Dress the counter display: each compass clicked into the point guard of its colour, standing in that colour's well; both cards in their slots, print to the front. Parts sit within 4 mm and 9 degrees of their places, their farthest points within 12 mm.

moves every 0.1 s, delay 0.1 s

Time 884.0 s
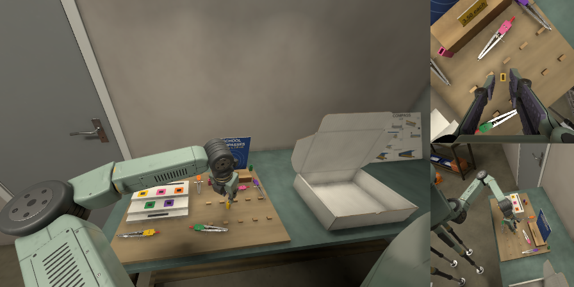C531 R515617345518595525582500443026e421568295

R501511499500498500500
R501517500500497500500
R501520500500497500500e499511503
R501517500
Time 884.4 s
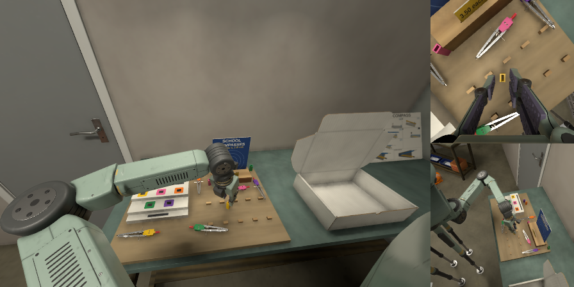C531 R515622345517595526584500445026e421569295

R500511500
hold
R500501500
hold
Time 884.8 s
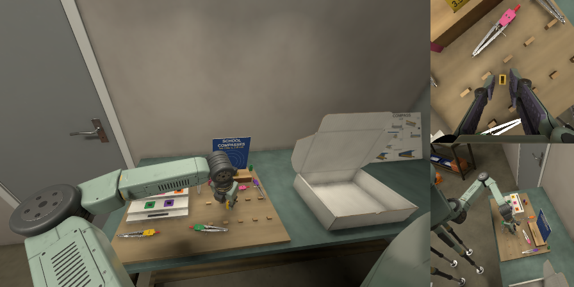C531 R515627345517595526584500446026e421572296

hold
R500500500500500500482
hold
hold
hold
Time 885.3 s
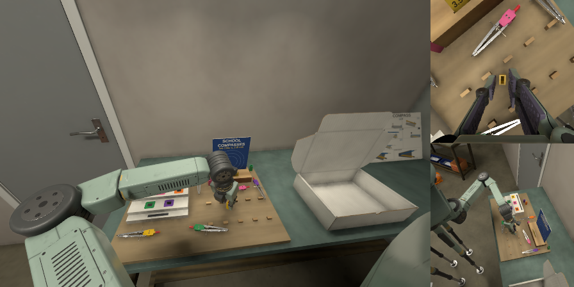C531 R515627345517595526584500446020e421572296

hold
hold
R500500500500500500496
hold
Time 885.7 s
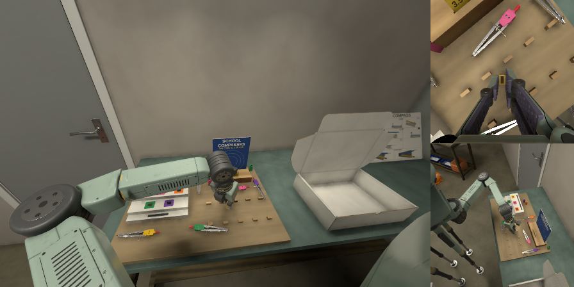C531 R515627345517595526584500446012e421572296

hold
hold
R500494500
R499487500500499500500
R495482500498493499500
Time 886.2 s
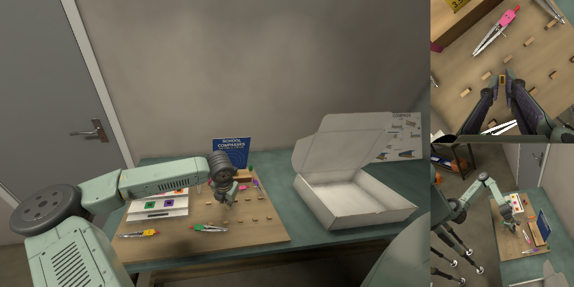C531 R515626345517595526584500446012e421572296

R489479501496485499500
R482480502494479500500
R478484502493475500500
R471485503493472500500
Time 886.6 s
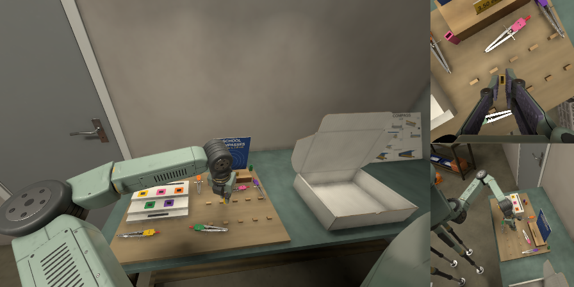C531 R511618346513596524593497464012e421566294

R466486504494472500500
R461487504495472501500
R458488504495472501500
R454489505495472502500
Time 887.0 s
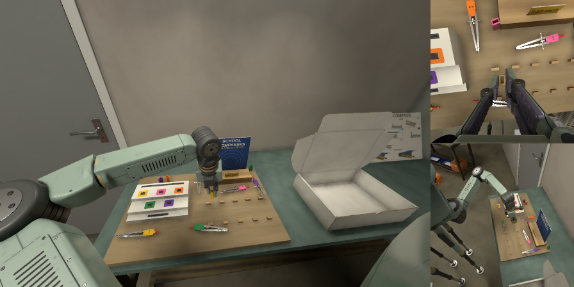C531 R496611347504598518600495505012e418560287

R451490506496472502500
R449491505497472503500e494491480
R448492505498472503500e495492482
R449494505499472504500e497491484
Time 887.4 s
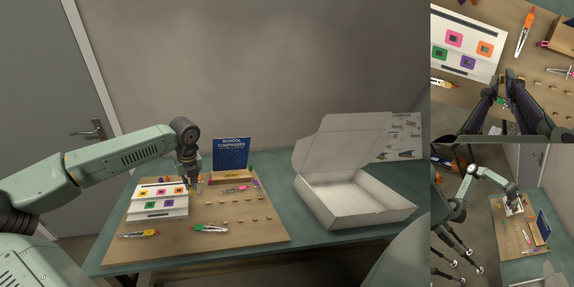C531 R475607349495599512589499546012e415555278

R449496505499472504500
R451497505500473505500
R454499505500473505500
R458501505501473505500e498502497
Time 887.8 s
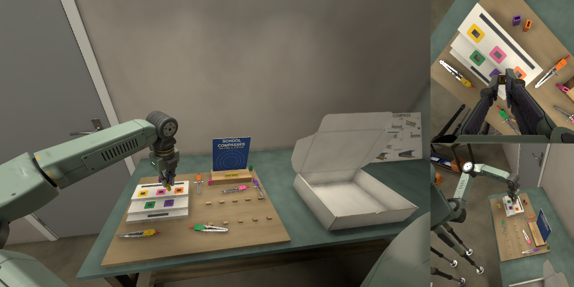C531 R453605352486599506561504579012e414551271

R460503504502472506500e496510501
R466505503502473506500e498506502
R470507503503473507500
R476509503503476507500
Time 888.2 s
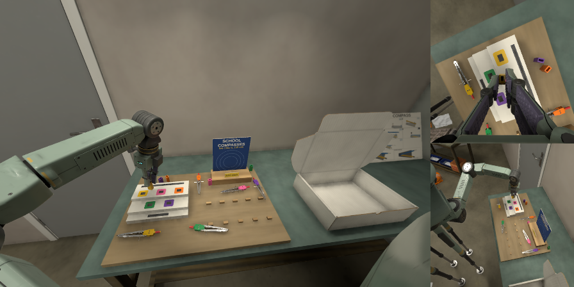C531 R435606353477597500523505597012e413553271

R482511502503479505500
R488512501503485504500
R494512501502492502500
R498507501
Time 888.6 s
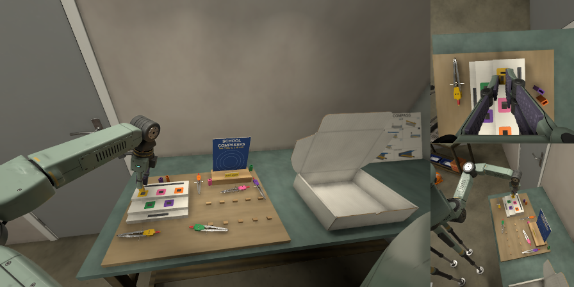C531 R427611354470595496491501600012e414552272

R500502500
hold
hold
hold
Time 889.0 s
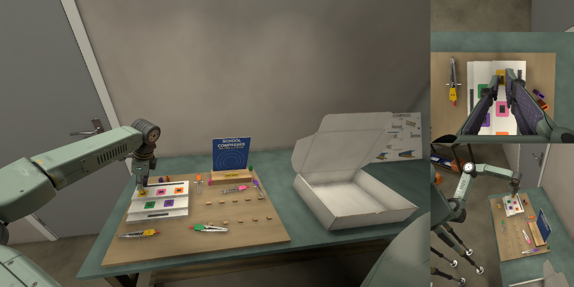C531 R426612355470595496489501599012e414553272

R500501500
R501503500
R501504500
R500505500
R500505500
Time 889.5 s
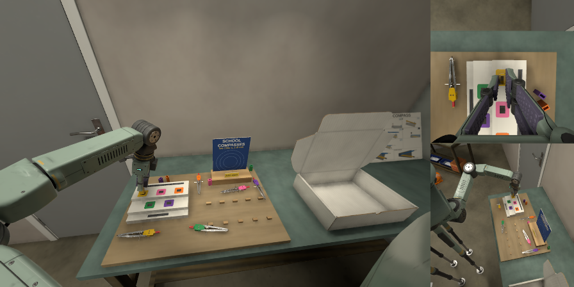C531 R427614355470595496489501599012e414554272

R500505500
R500505501
R500507500
R500507500
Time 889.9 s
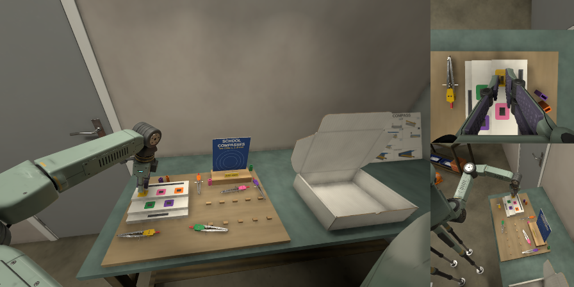C531 R426616355470595496489501599012e413554272

R500505500
R500504500
R500505500
R500506500
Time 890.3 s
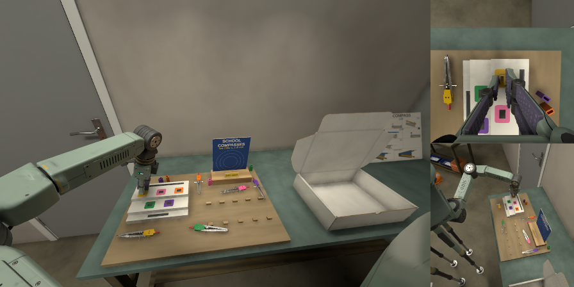C531 R427618355470595496489501599012e413556273

R500505500
hold
hold
hold
R500500500500500500510
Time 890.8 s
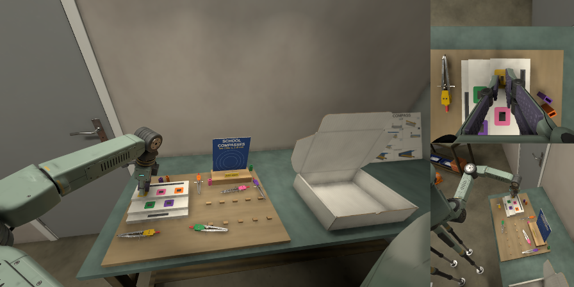C531 R427620355470595496489501599012e413556273

R500500500500500501505
hold
hold
R500501500
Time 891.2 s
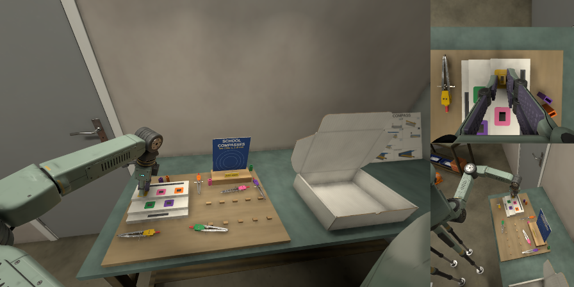C531 R427620355469595496489500599017e413556273

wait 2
R500495500500500499509
R500489500500499499500
R500482502500495500500
R501480506500491500500
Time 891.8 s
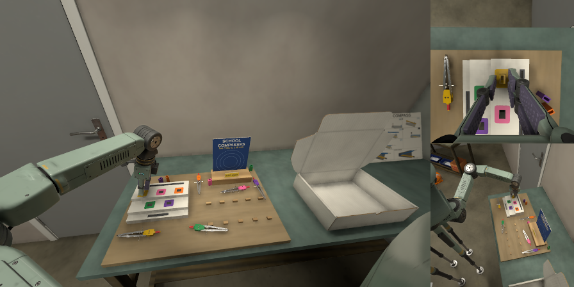C531 R427618355470595496489500599025e413555273

R504484512500484499500
R505489517500478498500
R507494523500476499500
R508497528500475500500
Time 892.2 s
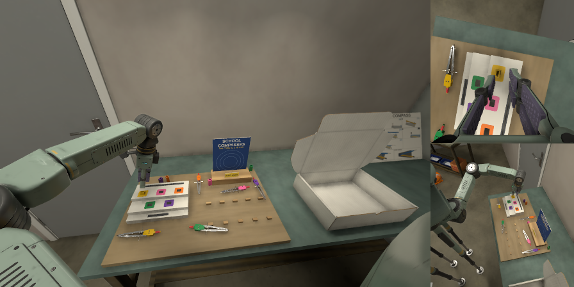C531 R428611359473596490466501594026e417553280

R509499531500475500500
R509502532500475501500
R508505530500475502500
R508507525499476502500
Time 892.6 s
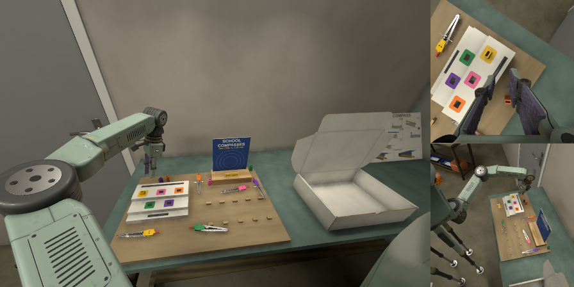C531 R432610372479596480433502575026e427555296

R506509519499479502500
R504512513499482502500
R501512507499489502500
R501512504500494501500
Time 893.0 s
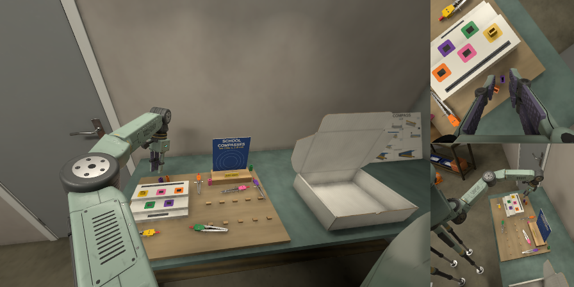C531 R434614381485595472413501549026e436561308

hold
R500502500
hold
hold
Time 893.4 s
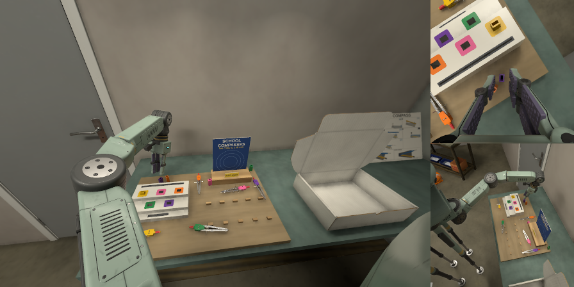C531 R435617382486594471410500544026e437563310

R500505500500501500500
R500511500
R501518500500501500500
R501521500500501500500
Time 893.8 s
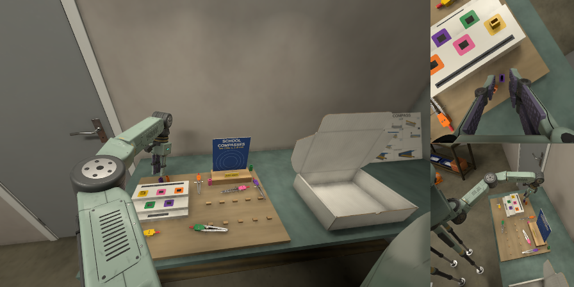C531 R435619382485595471411500545026e437563310

R500518500500501500500
R500511500
R500505500
R500502500
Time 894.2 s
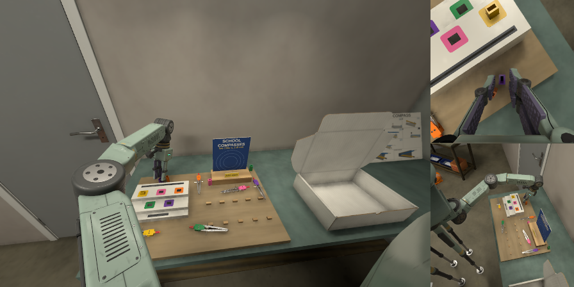C531 R435627382485594471411500546026e436567310

hold
hold
R500500500500500500483
hold
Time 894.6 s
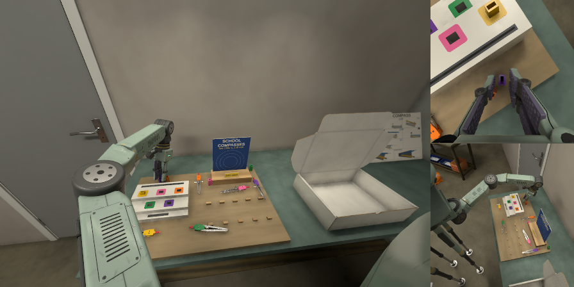C531 R435627382485594471411500546026e435567310

hold
hold
hold
hold
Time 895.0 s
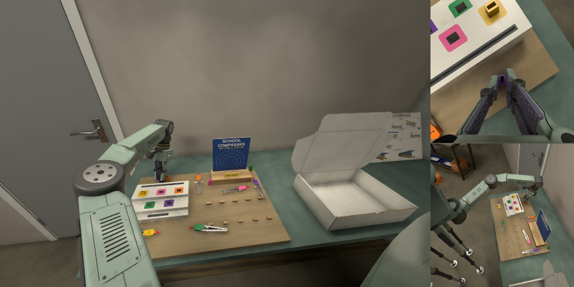C531 R435627382485594471411500546012e435567310

hold
R500500500500500500496
hold
hold
hold
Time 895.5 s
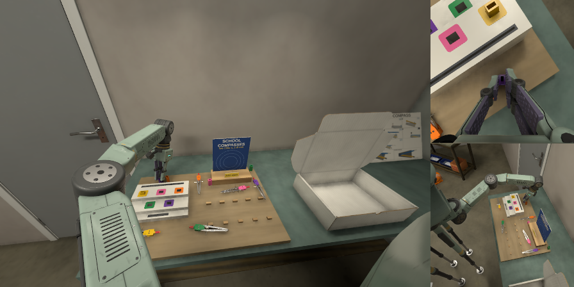C531 R435627382485594471411500546012e435567310

hold
R500494500
R500486500
R501476500
R501469498500502500500
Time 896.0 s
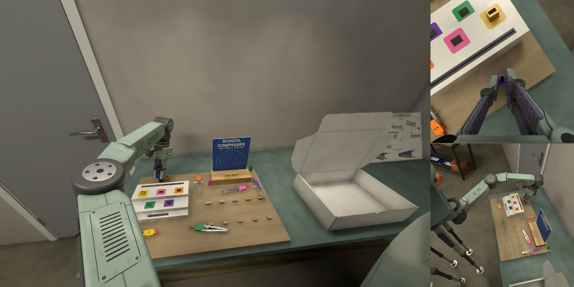C531 R435623382485595471411500546012e436566310

R505468492501510499500
R509472483502519499500
R515481473502524499500
R521490465501526498500
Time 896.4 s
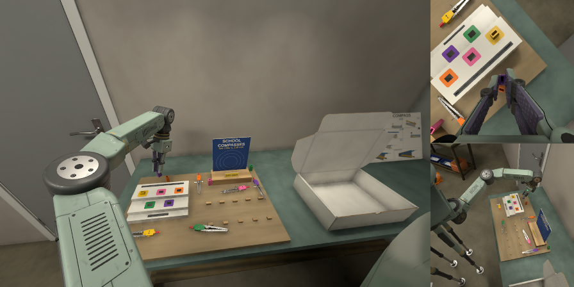C531 R438610377480595477422499563012e433557304

R525496458500527499500
R526500454500527500500
R525503456500526500500
R523507461499526500500
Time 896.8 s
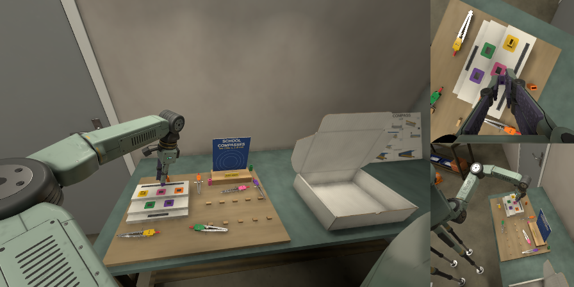C531 R448609359472595488454497589012e424549288

R519511469498524501500
R512514479498520502500
R507516489499513501500
R504514495500507501500
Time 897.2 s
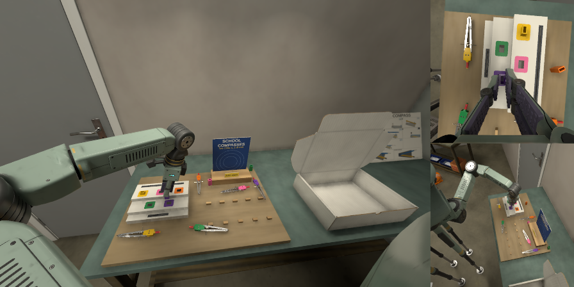C531 R455614346467595497485498599012e419547278

R501509498
hold
hold
hold
hold
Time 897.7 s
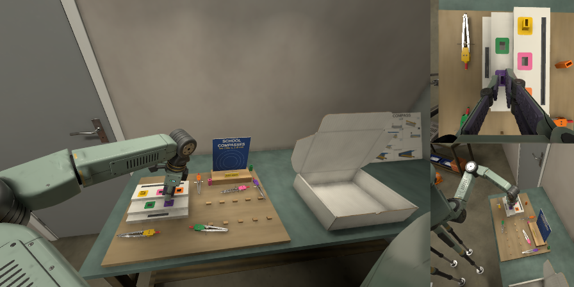C531 R456617346467594498489498599012e418549278

R500501501
R500503501
R500505500
R500505500
R500505500
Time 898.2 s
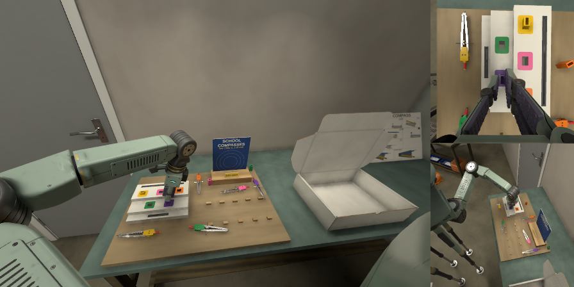C531 R456618346467594498489498599012e418549278

R500505500
R500506500
R500507500
R500498500
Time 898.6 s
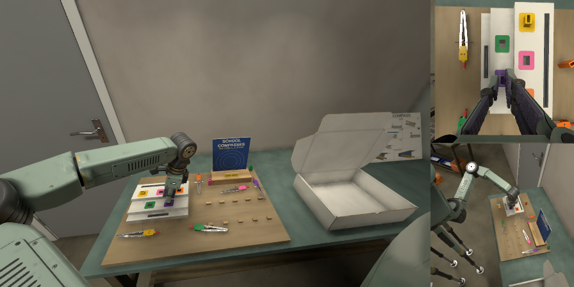C531 R456620346467594498489498599012e418550279

R500494500
hold
hold
hold
hold
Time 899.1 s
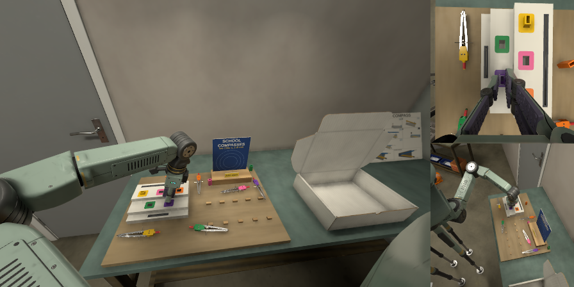C531 R456619346467594498489498599012e418550279

R500498500
R500496500
R500495500
R500496500
R500497500
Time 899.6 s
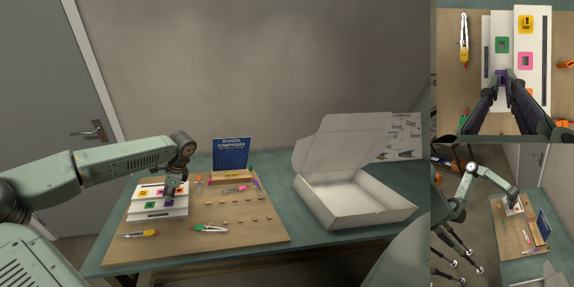C531 R456618346467594498489498599012e418549278

hold
hold
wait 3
R500502500
R500504500
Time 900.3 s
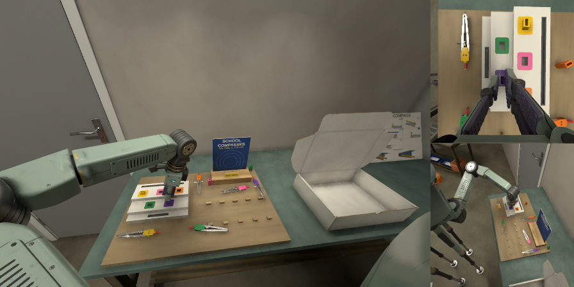C531 R456617346467594498489498599012e418549278

R500505500
R500505500
R500505500
R500505500
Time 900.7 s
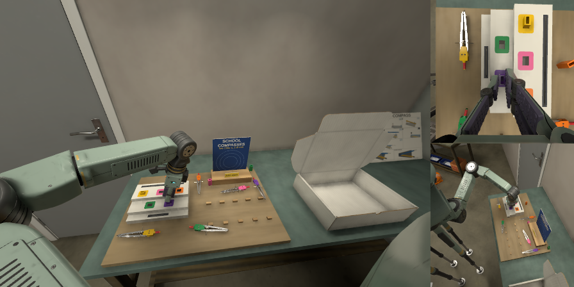C531 R456619346467594498489498599012e418549279

R500506500
R500505500
R500505500
R500505500
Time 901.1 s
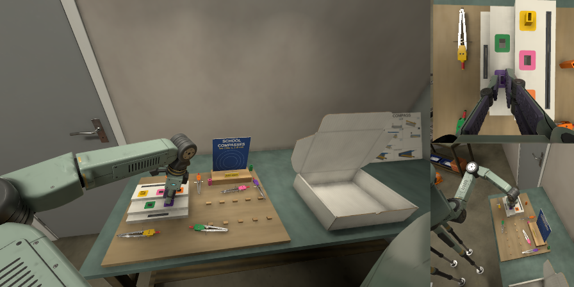C531 R456621346467594498489498599012e418550279

R500505500
R500505500
R500504500
hold
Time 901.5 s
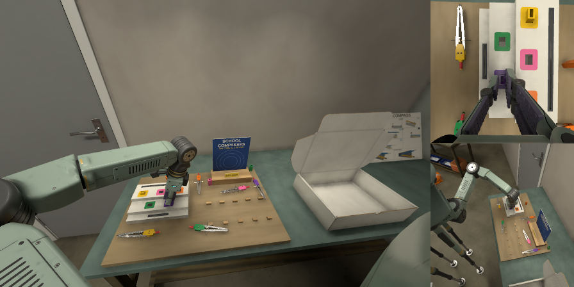C531 R456624346467594498489498599012e418551279

hold
R500500500499500500510
R500500500499500500505
hold
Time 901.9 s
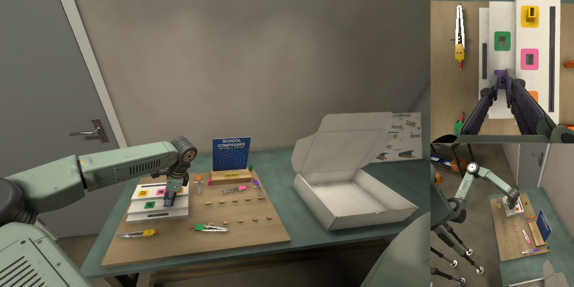C531 R456624346467594498489499599013e418552280

hold
hold
hold
R500494500
R500487501500501500500
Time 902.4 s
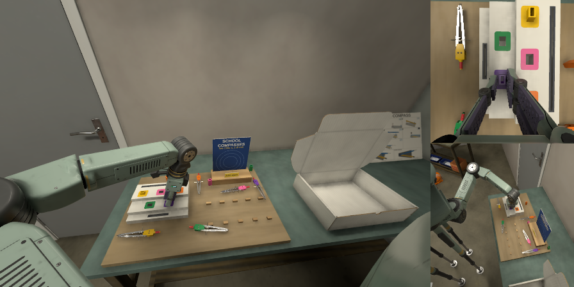C531 R456624346467594498489499599017e418551280

R499480504500506499500
R497477508500512498500e495506495
R494480515499519497500e491518499
R490486524499524497500e493517501
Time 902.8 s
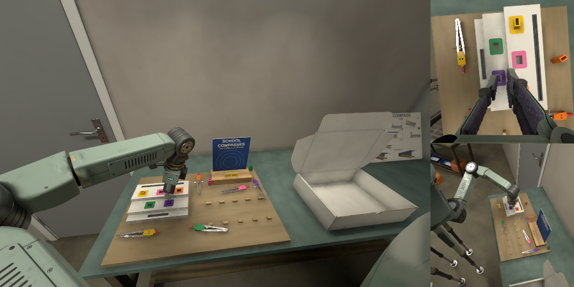C531 R455615348469595502502499600017e417551278

R488490532499527498500e497512504
R487493536500527499500
R485495540500528500500
R484497542501528500500
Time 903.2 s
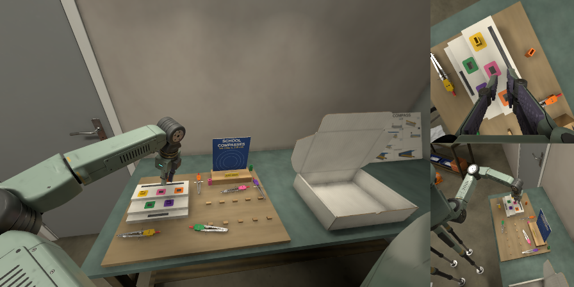C531 R450610362474596511540500591017e416557280

R486501539502528501500
R488504535502528502500
R491508527502525502500
R493512519502521502500
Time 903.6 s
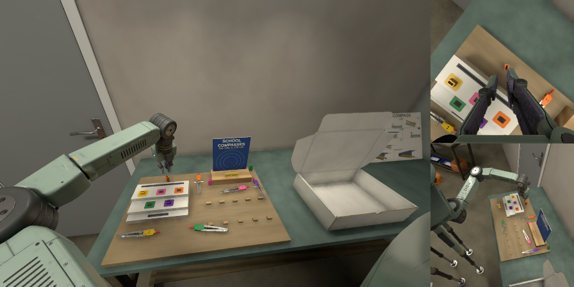C531 R444611379480596522574500568017e416561284

R496514511502515502500
R498513505502508501500
R500508501
R500503500
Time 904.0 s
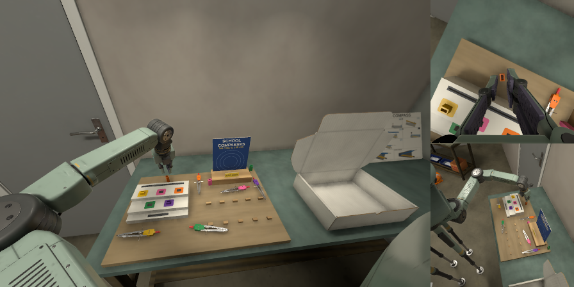C531 R443617383483595527585500552017e415566284

hold
hold
R500505500500498500509
R500512500500497500500
R500518500500497500500
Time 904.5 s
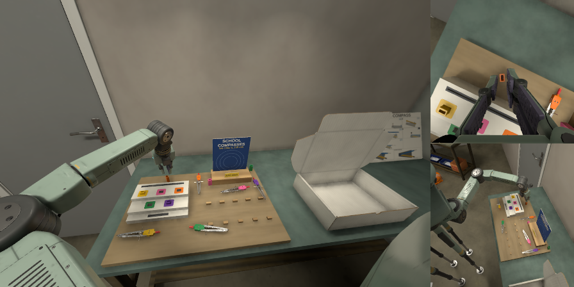C531 R443618383483595528585500553018e415567284

R500520500500497500500
R500517500
R500511500
R500505500
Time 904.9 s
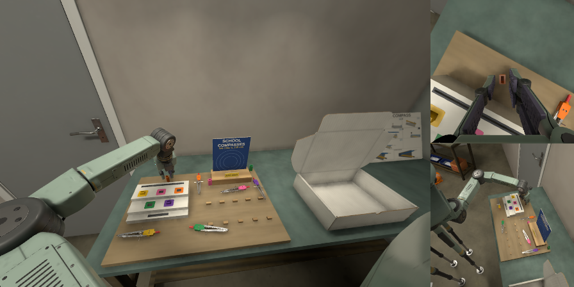C531 R443625383481595527582500557026e414570285

hold
hold
R500500500500500500483
hold
